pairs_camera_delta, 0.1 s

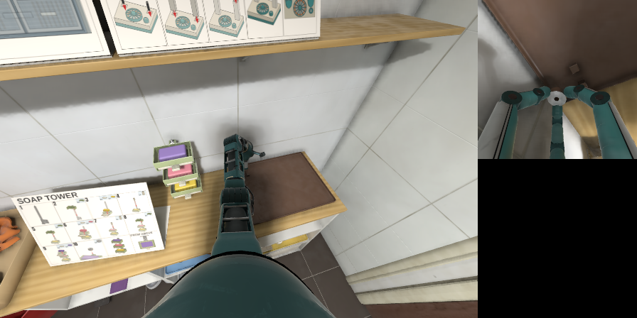R 19 24 912, -4 55 83, -70 58 -42, 26, tips 0 -22 152, 18 11 152, -17 10 152. Base. Head 1 49. Camera 1563, 0 -66 -75

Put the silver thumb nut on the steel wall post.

position x=-1 y=+1 z=-2 rotation rx=+0.0 ry=+0.3 rz=+0.4 grip=-15 thumb thumb_x=+0 thumb_y=+9 thumb_z=-4 index index_x=-12 index_y=-7 index_z=-6 middle middle_x=+14 middle_y=-8 middle_z=-7 | base forward=+0 left=+0 turn_left=+0.0 | head pan=+0.2 tilt=+0.0
